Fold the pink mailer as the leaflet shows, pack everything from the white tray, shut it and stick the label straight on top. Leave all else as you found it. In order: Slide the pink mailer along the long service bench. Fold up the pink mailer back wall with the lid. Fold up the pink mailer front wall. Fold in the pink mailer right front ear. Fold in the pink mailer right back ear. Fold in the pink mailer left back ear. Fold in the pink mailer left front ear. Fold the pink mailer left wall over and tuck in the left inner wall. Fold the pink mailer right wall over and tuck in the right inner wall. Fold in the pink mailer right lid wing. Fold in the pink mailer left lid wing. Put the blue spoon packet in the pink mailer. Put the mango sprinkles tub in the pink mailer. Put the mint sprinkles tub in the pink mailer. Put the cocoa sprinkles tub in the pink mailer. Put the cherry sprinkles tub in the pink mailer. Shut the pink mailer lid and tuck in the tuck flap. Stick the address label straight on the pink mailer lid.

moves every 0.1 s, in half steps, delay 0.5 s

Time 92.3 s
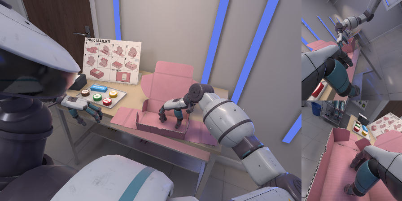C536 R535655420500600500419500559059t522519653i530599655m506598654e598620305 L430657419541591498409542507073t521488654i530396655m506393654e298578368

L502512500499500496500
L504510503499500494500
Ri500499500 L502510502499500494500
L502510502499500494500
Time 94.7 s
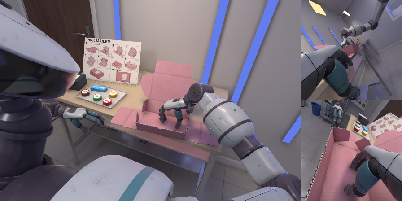C536 R535655420500600500419500559059t521518653i530597655m506598654e598620305 L433669419562578496422563505076t521490653i530394655m506393654e299598364

L570536517499498487500e555624483
L567498512e543584489
L537456508e515536487
L509426504500500502500e497506487
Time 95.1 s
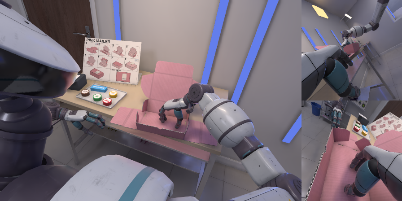C536 R535655420500600500420500559058t521519653i530597655m506598654e598620305 L435674420567574496426567506076t521490653i530394655m506393654e301606363

L507410504500504502500e497502493
L519404508500506500500e508504510
L532408513500510500500
Ri500501500 L546414522498512500500
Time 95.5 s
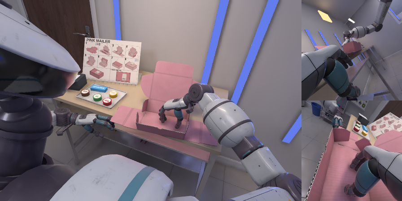C536 R535655420500600500419500559059t521518653i530597654m506598654e598620305 L447678423573568496432573505076t521490653i530394655m506393654e311630359

L561422531498512500500
Ri500502500 L572432536500512500500e560504574
L580442537500512500500e570506576
Rm499500501 L584452538500510500500
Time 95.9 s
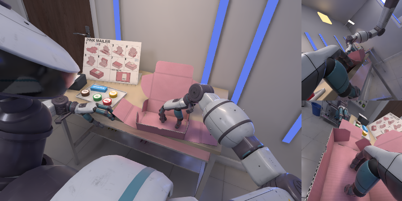C536 R535655420500600500419500559059t521518653i529597654m506598654e598620305 L450658423573568493432573507076t521490653i530394655m506394654e311631358

L586464536500510500500
L582474527500510500500
Rt499501501i501501501 L575484512e563508542
Rt499501500i500499500 L566494499500502500500e543504527
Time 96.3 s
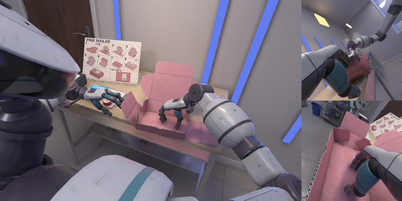C536 R535655420500600500419500559059t521518653i530597654m506598654e598620305 L463641429572569487433573513076t521490653i530394655m506394654e320631372

Rt499501500 L555500493
Rm500501500 L551508490
Ri500499500 L551514490i500499500
L549520490
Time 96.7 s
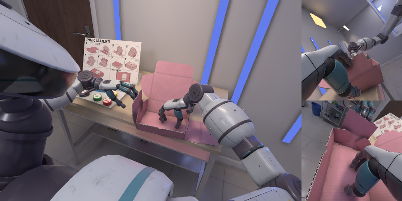C536 R535655420500600501419500559060t521518653i530599654m506597655e598620305 L480634435570568480434573519076t521490653i530394655m506394654e338634386

L540522492i500498500
L529522496e514508503
L519522498
Rm500501500 L512518500
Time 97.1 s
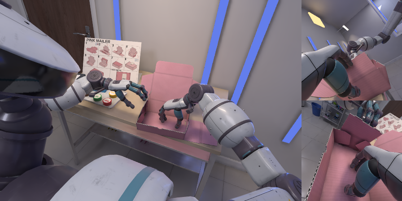C536 R535655420500600501419500559059t521518653i530598654m505597654e598620305 L492634433570568480434573519075t521490653i530395655m506394654e347636391

hold
Rt499501501 Li500501500m500502501
Rm501501501
hold
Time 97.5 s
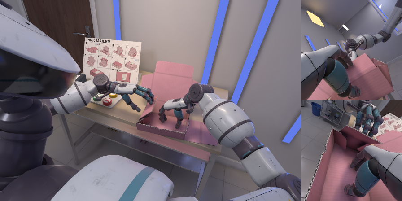C536 R535655420500600501419500559059t521518653i530598654m506597654e598620305 L499637431570568480434573519076t521490653i530393655m506393654e352639392

R502512500t499497500i500503500m500504500
R502482500t499492500i500507500m500509500
R506446501500502510500t499487500i500510500m500513500
R515414499496510520500t500487500i500511500m500511500 Lm499503499
R524412495492518527500t501489500i500511500m500509500
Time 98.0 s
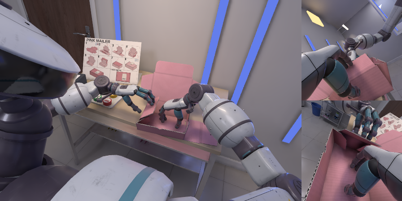C536 R535655420500600500419500559059t521518653i530598655m506598654e598620305 L500639430571568480435573519076t521490654i530394655m506393655e353640392

R532420494491524533500t501490500i500511500m500508500e515482477
R535438497488526538500t501490500i500511500m500509500e515490468
R535458497487528542500t500490500i500506501m500510500
R536476493485530542500t500490498i500510499m500511499 Lm501501500
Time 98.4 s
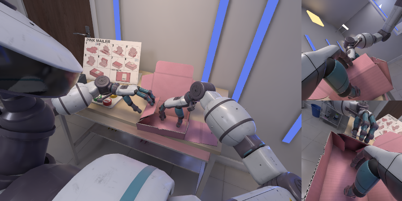C536 R535650420498600500420498560074t520511654i530604655m506607655e599619305 L500639431570568480435573519076t521490654i530394655m506393655e353640392

R536486493485530542500m500509500
R534490493485530544500t500495499m500505500
R534494493485530544500 Lm500501501
R535496491487530544500
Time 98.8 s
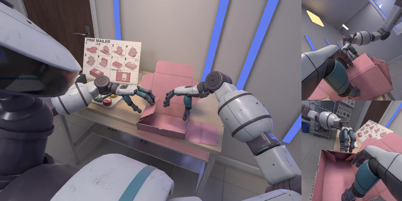C536 R540633419474597496432485572102t521497654i530619655m506618655e602615301 L500639431571568480435573519075t521490654i530394655m505394654e353640391

R533498490487530544500
R530500492485530544500
R528502494485530544500e501516445
R524508495487530542500
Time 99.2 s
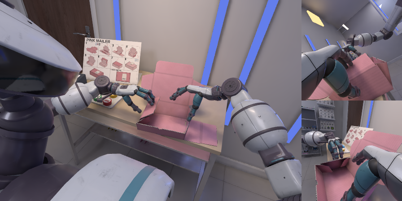C536 R546628418445583495456476587119t521487652i530629654m506630655e603619291 L500639431571568480434573519076t521490654i530394655m506394654e353640391

R519518498487530542500 Lm501501500
R512528502485530544500
R505540507485530544500
R500542508488524536500
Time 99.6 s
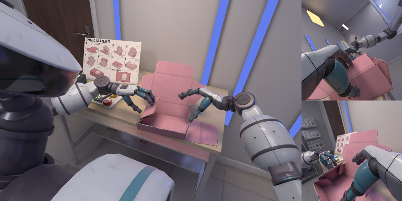C536 R552626416421562503485476596119t521486652i530629654m506630655e603624280 L500639431571568480434573519076t521490654i530394655m506394655e353640391

R497534505494514519500
R497518504
R498508500
Lm499501499
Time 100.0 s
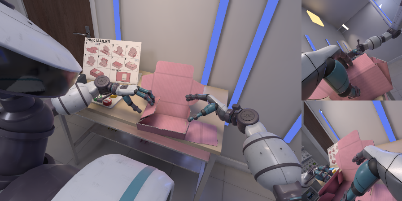C536 R555628416408535517513486598119t521486652i530629654m506630655e602629269 L500639431571568480434573519076t521490654i530394655m506394655e353640391

hold
hold
hold
hold
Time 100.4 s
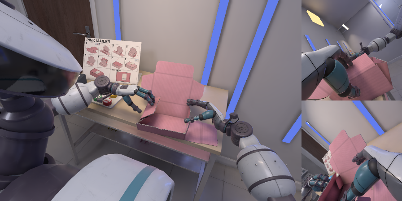C536 R555633418406521526526494596119t521486652i530629654m506630655e599634265 L500639431571568480434573519076t521490654i530394655m506394655e353640392

R500500500
Lm500501501
hold
R500500500
hold
Rt500501501i500499501m500499500
R504506501498500502500t500505502i500495501m500495500
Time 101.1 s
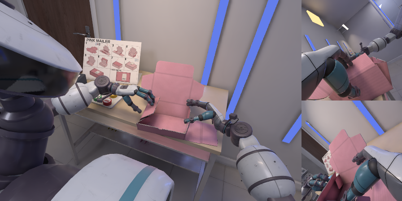C536 R555634418406521526526494596119t521486652i530629654m506630655e599634265 L500639431570568480434573519076t521490654i530394655m506394654e353640392

R508512500493500503500t500508502i500492501m500492500
R506510493t500510501i500492500m500490500
R499506484500500500500t500510500i500496498m500489500
R496506479504500499500t500510500i500497498m500489500
R496506479504500499500t500510500i500496499m500488500e498502479
R493508482504498499500t500510500i500493500m500489500e497502483
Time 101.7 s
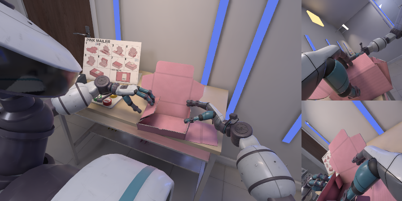C536 R555634418406521526526495597115t521489653i530623656m506627655e599634265 L500639431570568480434573519076t521490654i530394655m506394655e353640391

R495508485507498497500t500510500i500490500m499488500
R498510489506498499500t500510500i500490500m499488500
R501508496504498501500t500509500i500490500m499488500 Lm500499500
Rt500509500i500490500m499495500
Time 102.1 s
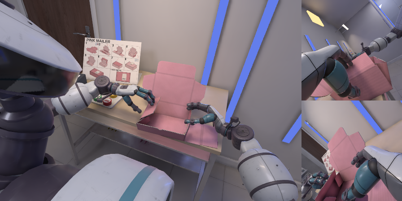C536 R556636414406521526526495596092t522502654i530616655m506614655e599634262 L500639431570568480434573519076t521490654i530394655m506394655e353640391

R500506502500500500500t500501500i500495500m499494500
R500506502t500502500i500495500
R500506502t500499500i500499500m499499500
R500508502500498500500t500508499i500494499m499497499
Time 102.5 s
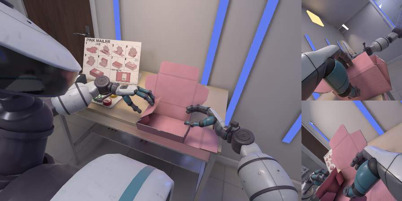C536 R555637412406521526525490596068t521515654i530604655m506602655e598636259 L500639431570568480434573519076t521490654i530393654m506395655e353640391

R500508502t501515498i500490499m499494499
Rt501516497i500489498m499493498
R502508502500500500500t500495500i500504500m499498500
Ri500508501
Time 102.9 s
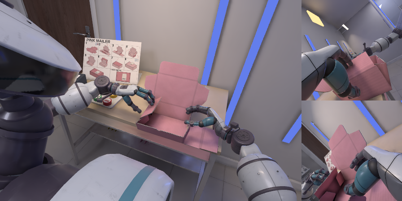C536 R555637412406521527525488596057t522519654i529596655m506597655e597637259 L500639431570568480434573519076t521490654i530393654m506394655e353640391

R500508502
R500508502500498502500
R501508504502498500500m498500500 Li500501501
hold
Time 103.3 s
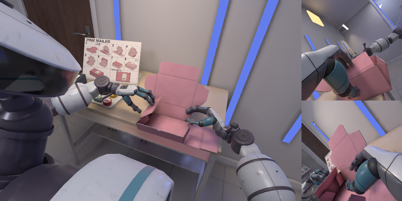C536 R555637412406521526524486596036t522534651i529585653m507594654e596638260 L500639431570568480434573519076t521490654i530394654m506394655e353640391

R502510502500500500500
R502510502502500500500t498500501 Li500501500
R502510502502498500500
R500510502502498500500 Li500501499
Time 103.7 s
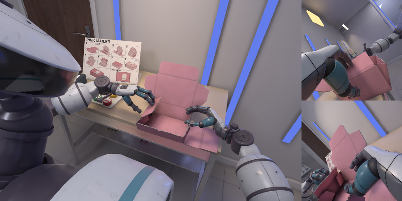C536 R555638412406521526523484596052t522522653i530594655m507594654e595640260 L500639431570568480434573519076t521490654i530394654m506394655e353640391

R500510502502500500500m498499501
R500508502502500500500
R502508502502498500500t500500499m498498500 Li500501500
hold
